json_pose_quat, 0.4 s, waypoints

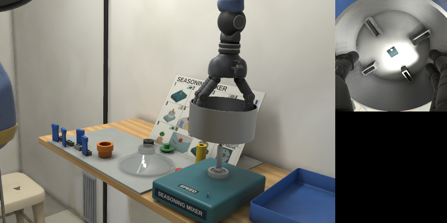R 677 -428 254, 0 0 -100, -61 79 0, 139, tips 0 -77 179, 15 84 179, -15 85 179. Base. Camera -327 -744 523, 87 43 -25, 46 -89 5
{"arm": {"position": [0.677, -0.428, 0.254], "rotation": [0.001, 0.323, -0.946, 0.001], "gripper": 0.139, "thumb": [0.000, -0.077, 0.179], "index": [0.015, 0.084, 0.179], "middle": [-0.015, 0.085, 0.179]}, "base": [0.000, 0.000, 0.000]}

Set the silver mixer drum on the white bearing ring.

{"arm": {"position": [0.678, -0.429, 0.238], "rotation": [-0.003, 0.323, -0.946, 0.005], "gripper": 0.152, "thumb": [0.000, -0.112, 0.162], "index": [0.015, 0.125, 0.155], "middle": [-0.015, 0.121, 0.160]}}
